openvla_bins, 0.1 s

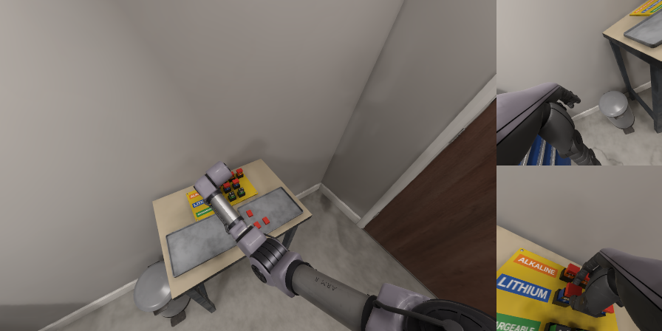R -145 96 819, -1 70 71, -27 -69 67, 7, tips 14 30 124, 22 60 125, 5 45 63, -12 43 55, -28 40 51. L -394 534 403, 0 71 70, 66 53 -53, 96, tips 15 12 123, 26 -105 124, 5 -106 125, -16 -106 122, -40 -102 103. Base. Head -41 45. Camera 722, 0 -71 -70

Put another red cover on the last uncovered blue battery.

127 130 130 128 129 127 0 128 128 128 128 128 128 128 128 128 128 128 128 128 128 128 128 128 128 128 128 128 255 128 128 128 128 128 128 128 128 128 128 128 128 128 128 128 128 128 128 128 128
